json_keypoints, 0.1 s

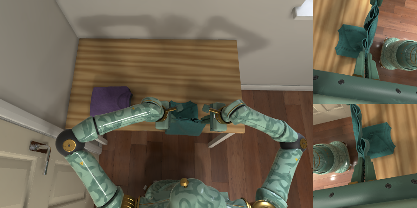R 455 -78 1045, 7 42 -91, 100 -2 7, 4. L 458 60 1053, 6 -43 -90, -100 3 -8, 4. Base. Camera 212 102 2015, 31 3 -95, 2 -100 -3
{"right": {"points": [446.5, -127.7, 1153.5, 442.9, -77.5, 1044.0, 466.6, -77.9, 1045.6]}, "left": {"points": [450.2, 111.8, 1160.8, 445.5, 60.8, 1051.6, 469.6, 60.1, 1053.6]}, "base": [0.0, 0.0, 0.000]}

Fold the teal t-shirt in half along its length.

{"right": {"points": [468.6, -128.2, 1143.3, 461.0, -78.2, 1033.9, 484.6, -78.6, 1034.6]}, "left": {"points": [472.5, 112.0, 1150.4, 466.3, 60.7, 1041.7, 486.3, 60.3, 1042.5]}, "base": [0.0, 0.1, 0.000]}
